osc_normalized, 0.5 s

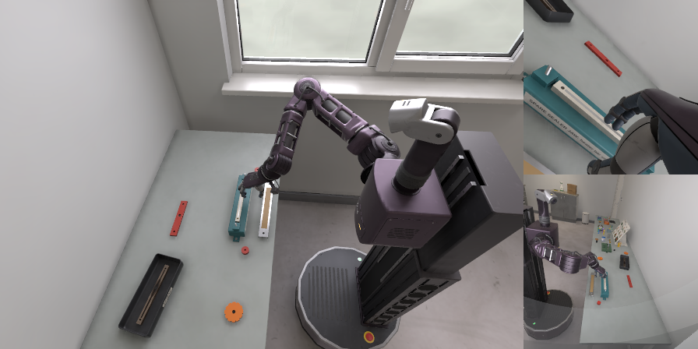R 469 -137 90, 1 0 -100, 100 -2 1, 46, tips 12 10 104, 20 68 105, 5 69 105, -9 34 54, -18 33 50. Base. Camera 340 433 942, 10 -61 -78, -99 -10 -4

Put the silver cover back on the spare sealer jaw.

[-0.240, 0.002, -0.294, 0.000, 0.012, 0.013, -0.15, 0.000, 0.000, 0.000, 0.000, 0.000, 0.000, 0.000, 0.000, 0.000, 0.000, 0.000, 0.000, 0.000, 0.000, 0.000, 0.000, 0.000, 0.000]
